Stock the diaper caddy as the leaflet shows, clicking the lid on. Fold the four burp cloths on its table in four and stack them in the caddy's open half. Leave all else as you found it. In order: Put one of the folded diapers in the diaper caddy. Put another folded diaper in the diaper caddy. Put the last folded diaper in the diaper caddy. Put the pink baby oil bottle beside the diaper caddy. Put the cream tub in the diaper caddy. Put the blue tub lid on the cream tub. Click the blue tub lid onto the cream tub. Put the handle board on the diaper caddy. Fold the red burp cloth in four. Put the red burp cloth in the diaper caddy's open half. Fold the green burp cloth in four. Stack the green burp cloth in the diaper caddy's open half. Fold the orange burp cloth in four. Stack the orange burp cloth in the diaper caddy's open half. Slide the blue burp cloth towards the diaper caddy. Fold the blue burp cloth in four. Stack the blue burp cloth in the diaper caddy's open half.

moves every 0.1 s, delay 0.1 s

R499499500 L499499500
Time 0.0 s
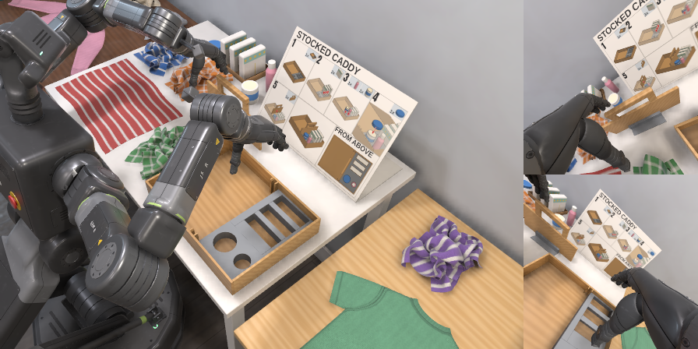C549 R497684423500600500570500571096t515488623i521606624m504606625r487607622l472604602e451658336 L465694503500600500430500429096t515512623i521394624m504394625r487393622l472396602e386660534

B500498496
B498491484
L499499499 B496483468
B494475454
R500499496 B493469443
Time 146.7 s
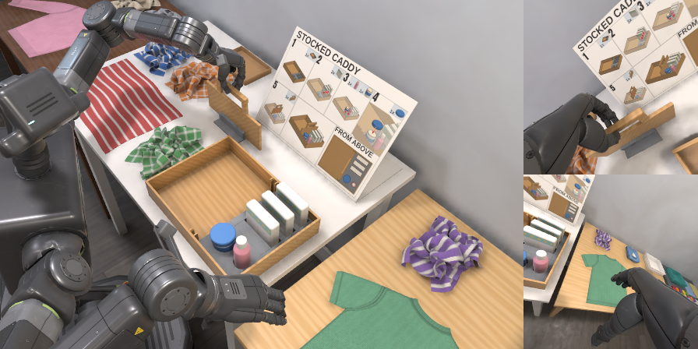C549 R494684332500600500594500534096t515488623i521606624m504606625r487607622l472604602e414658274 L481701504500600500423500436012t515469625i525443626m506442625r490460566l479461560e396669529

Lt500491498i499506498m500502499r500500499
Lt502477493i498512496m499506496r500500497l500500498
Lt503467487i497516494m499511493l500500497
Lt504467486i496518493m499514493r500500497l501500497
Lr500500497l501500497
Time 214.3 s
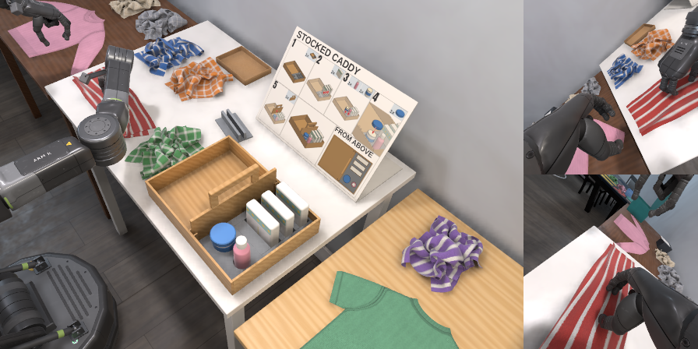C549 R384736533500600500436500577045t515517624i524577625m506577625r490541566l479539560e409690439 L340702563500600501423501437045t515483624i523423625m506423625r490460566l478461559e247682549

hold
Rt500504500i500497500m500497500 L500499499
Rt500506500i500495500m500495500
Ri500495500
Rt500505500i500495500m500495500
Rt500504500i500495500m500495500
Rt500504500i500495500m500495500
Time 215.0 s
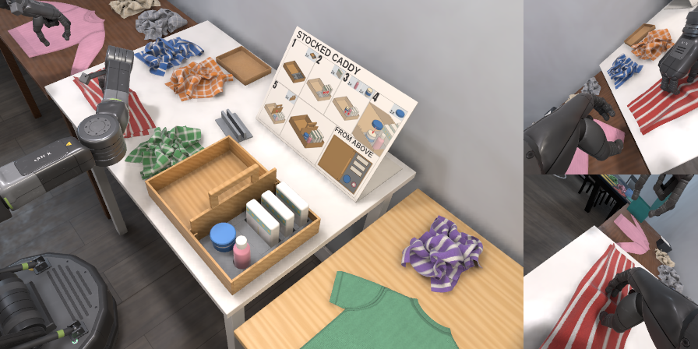C549 R384736533500600500436500577034t515522624i524571625m506571625r490541566l479539560e409690438 L340702563500600501423501437045t515483624i523423625m506423625r490460566l478461559e247682549

Rt500504500i500495500m500495500
Rt500504500i500495500m500495500
Rt500505500i500494500m500495500
Rt500505500i500494500m500495500
Rt500505500i500494500m500495500
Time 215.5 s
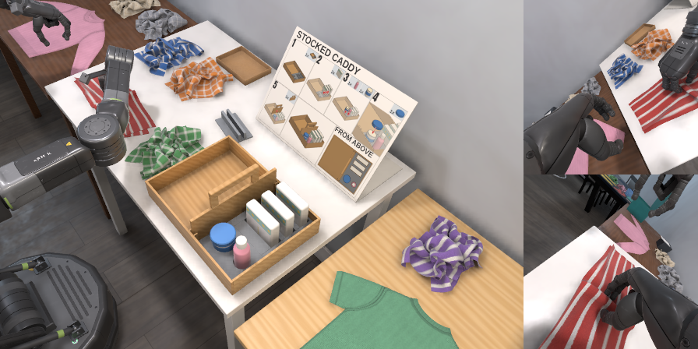C549 R384736533500600500436500577022t515527625i524564626m506564625r490541566l479539560e409690438 L340702563500600501423501437045t515483624i523423625m506423625r490460566l478461559e247682549

Rt500505500i500494500m500495500
Rt500506500i500494500m500495500
Rt500506500i500493500m500495500
Rt500506500i500493500m500495500
Rt500507499i500492499m500495500
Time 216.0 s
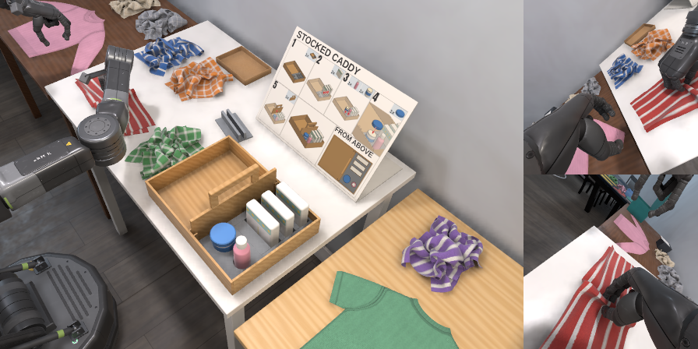C549 R384736533500600500436500577010t515532625i524557626m506557625r490541566l479539560e409690438 L340702563500600501423501437045t515483624i523423625m506423625r490460566l478461559e247682549

R499501498499500500500t500508499i499492498m500494500
Rt500508499m500494499
Rt501505499m500498499
Rt502518494i497491497m499492496r500500498l500500499
Rt504532486i495484493m498486492r500500497l500500497
Rt506541478i493479489m498480488
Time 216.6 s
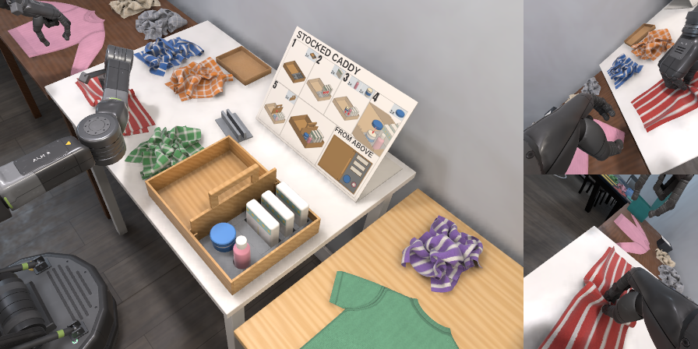C549 R383736533500600500436500577001t514535625i524550626m507552626r490541566l479539559e409689439 L340702563500600501423501437045t515483624i523423625m506423625r490460566l478461559e247682549

Rm497481489r500500497l501500497
Rr500500497
Rt506540479i493480490l501501498
R501502499r500500497l500500498
Rl500500498
Rr500501497l500500498
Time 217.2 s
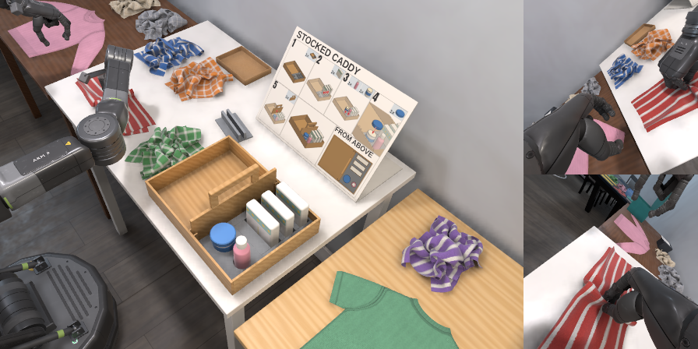C549 R383736533500600500436500577000t515536625i525549625m507551625r490540560l479540554e409690439 L340702563500600501423501437045t515483624i523423625m506423625r490460566l478461559e247682549

Rr500501497l500501498
hold
R500500498r500501498l500501499
R500498498l500501499
R501494499
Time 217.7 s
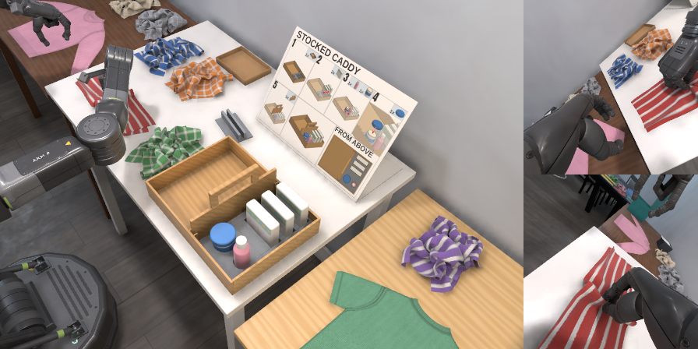C549 R383736533500600500436500577000t515536625i525549625m507551625r490542557l478541552e409690439 L340702563500600501423501437045t515483624i523423625m506423625r490460566l478461559e247682550

R501490499r499501499
R500484499
R499480498
R499478498
R500479498
